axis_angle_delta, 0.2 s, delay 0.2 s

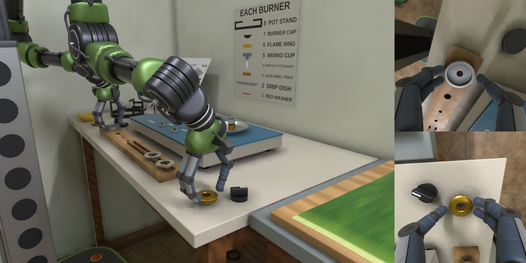R 130 -591 848, 0 0 -100, -99 14 0, 49, tips 0 -34 145, 12 32 146, -12 32 146. L 242 33 868, 0 0 -100, 99 13 0, 60, tips 0 39 146, 12 -38 147, -12 -38 146. Base. Camera -264 -991 1131, 65 71 -27, 73 -69 -3

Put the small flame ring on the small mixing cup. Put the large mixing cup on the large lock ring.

right position: 0.0 0.0 -1.0; gripper: 3.9; thumb: 0.0 0.5 0.0; index: 0.0 -0.7 0.0; middle: 0.0 -0.4 0.0
left position: 0.1 -0.1 -0.8; rotation: -0.72 -0.28 -0.64 0.1; gripper: 3.7; thumb: 0.0 -0.7 0.0; index: 0.0 0.6 0.0; middle: 0.0 0.6 0.0
base: 0.0 0.0 0.0
